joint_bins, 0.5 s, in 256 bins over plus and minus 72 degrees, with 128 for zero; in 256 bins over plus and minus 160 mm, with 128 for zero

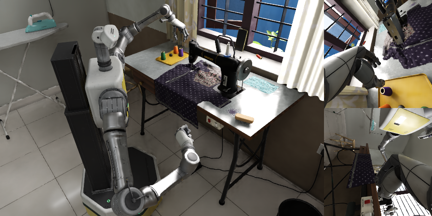R joints -3 60 -28 115 -28 48 15, 432 -176 718, 62 73 -29, -59 68 45, 0, tips 22 48 87, 19 52 135, 6 47 80, -11 44 71. L joints 28 89 1 91 103 -81 -25, 572 596 933, 7 6 -100, -82 57 -2, 49, tips 13 -18 134, 26 -84 136, 7 -84 135, -11 -44 71. Torso joints 484. Base. Camera 165 -1117 1607, 11 79 -60, 98 -17 -5

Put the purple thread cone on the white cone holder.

128 128 128 128 128 128 128 0 128 128 128 128 128 128 128 128 128 128 128 128 130 120 119 108 120 134 115 121 128 128 128 128 128 128 128 128 128 128 128 128 127 128 128 128
